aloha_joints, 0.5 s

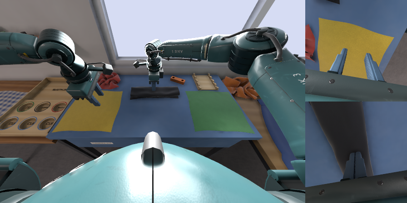R joints 99 5 -111 65 -73 76 -34, 539 -5 831, 2 0 -100, 100 0 2, 0. L joints 123 57 -116 127 -84 78 -24, 387 219 909, 17 1 -99, -99 1 -17, 40. Torso joints 284. Base. Head 0 49. Camera 107 0 1209, 66 0 -75, 0 -100 0
[2.141, 0.996, -2.018, 2.219, -1.462, 1.365, -0.413, 0.36, 1.735, 0.092, -1.929, 1.137, -1.282, 1.325, -0.591, 0.00, 0.284, 0.000, 0.000, 0.000, 0.002, 0.851]

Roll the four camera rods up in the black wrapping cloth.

[2.142, 0.996, -2.018, 2.218, -1.462, 1.365, -0.414, 0.36, 1.756, 0.133, -1.934, 1.268, -1.294, 1.302, -0.508, 0.05, 0.284, 0.000, 0.000, 0.000, 0.002, 0.851]
